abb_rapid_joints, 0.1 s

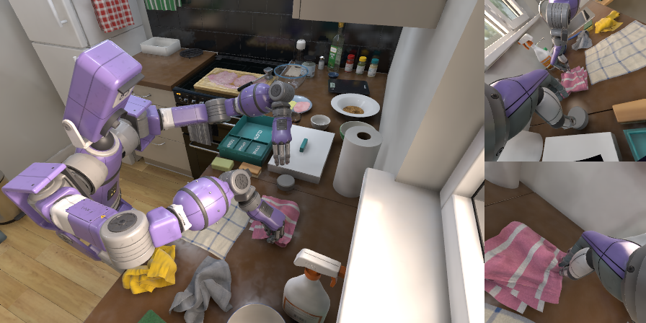R joints 131 19 -102 84 -117 72 -101, 640 -24 32, 2 -1 -100, 99 -12 2, 0, tips 13 39 125, 21 50 126, 3 50 126, -12 47 121. L joints 110 40 -44 63 99 -95 -58, 609 229 123, 10 -7 -99, -17 98 -9, 47, tips 15 -16 124, 21 -78 125, 4 -78 125, -12 -78 121. Torso joints 369. Base. Camera 723 -506 754, -24 71 -66, 96 29 -5
T_ROB_R: MoveAbsJ [131.1,19.1,-102.4,84.4,-117.1,72.0,-100.7], vmax, fine, tool0;
T_ROB_R: g_MoveTo 0.0;
T_ROB_R: Set_thumb [13.5,38.8,124.6];
T_ROB_R: Set_index [21.4,50.4,125.7];
T_ROB_R: Set_middle [2.8,50.5,125.9];
T_ROB_R: Set_ring [-12.5,46.9,121.4];
T_ROB_L: MoveAbsJ [109.5,40.1,-44.3,63.1,98.5,-94.5,-58.1], vmax, fine, tool0;
T_ROB_L: g_MoveTo 46.6;
T_ROB_L: Set_thumb [15.2,-16.0,124.4];
T_ROB_L: Set_index [21.2,-77.7,125.2];
T_ROB_L: Set_middle [4.1,-77.6,125.5];
T_ROB_L: Set_ring [-12.2,-77.8,121.3];
Set_torso [368.9];
Set_base [0.0,0.0,0.0];

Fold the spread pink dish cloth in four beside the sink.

T_ROB_R: MoveAbsJ [132.1,18.7,-101.7,83.9,-116.0,72.9,-101.5], vmax, fine, tool0;
T_ROB_R: Set_thumb [20.5,79.2,101.6];
T_ROB_R: Set_index [18.1,24.1,111.5];
T_ROB_R: Set_middle [5.1,37.7,118.5];
T_ROB_R: Set_ring [-12.4,46.6,121.2];
T_ROB_L: g_MoveTo 46.7;
T_ROB_L: Set_thumb [15.3,-16.1,124.4];
T_ROB_L: Set_index [21.2,-77.6,125.2];
T_ROB_L: Set_middle [4.3,-77.6,124.8];
T_ROB_L: Set_ring [-12.1,-77.8,121.3];
